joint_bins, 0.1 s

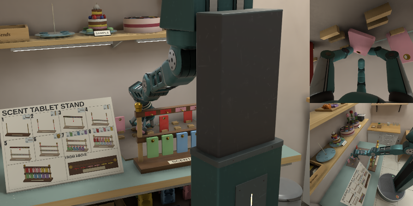R joints 15 59 20 -28 -67 -23, 742 -222 53, 71 -18 -68, 65 53 54, 33, tips 0 -32 152, 23 13 150, -14 8 146. Torso joints 620. Base. Camera -793 694 667, 80 -52 -28, -55 -83 -3

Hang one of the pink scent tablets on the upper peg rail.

128 132 127 128 126 127 31 128 128 128 128 128 128 128 128 128 128 128 128 128
